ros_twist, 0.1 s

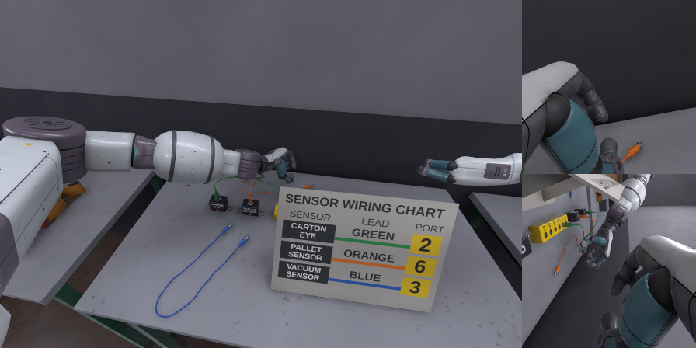R 753 -310 253, 74 38 -56, -35 92 17, 15, tips 24 34 133, 26 83 136, 8 54 93. L 812 77 96, 22 -59 -78, -97 -9 -21, 15, tips 24 -33 133, 26 -83 135, 9 -54 93. Base. Head 16 41. Camera 171 24 645, 72 21 -66, 28 -96 0

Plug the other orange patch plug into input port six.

right_twist: {linear: {x: 0.000, y: 0.000, z: 0.000}, angular: {x: 0.00, y: 0.00, z: 0.00}}
right_gripper: {position: 0.015}
right_thumb: {thumb_x: 0.000, thumb_y: 0.000, thumb_z: 0.000}
right_index: {index_x: 0.000, index_y: 0.000, index_z: 0.000}
right_middle: {middle_x: 0.000, middle_y: 0.000, middle_z: 0.000}
left_twist: {linear: {x: 0.022, y: -0.037, z: -0.181}, angular: {x: -0.15, y: 0.55, z: 0.62}}
left_gripper: {position: 0.015}
left_thumb: {thumb_x: 0.000, thumb_y: 0.000, thumb_z: 0.000}
left_index: {index_x: 0.000, index_y: 0.000, index_z: 0.000}
left_middle: {middle_x: 0.000, middle_y: 0.000, middle_z: 0.000}
cmd_vel: {linear: {x: 0.000, y: 0.000}, angular: {z: 0.00}}
head: {pan: 0.00, tilt: 0.00}
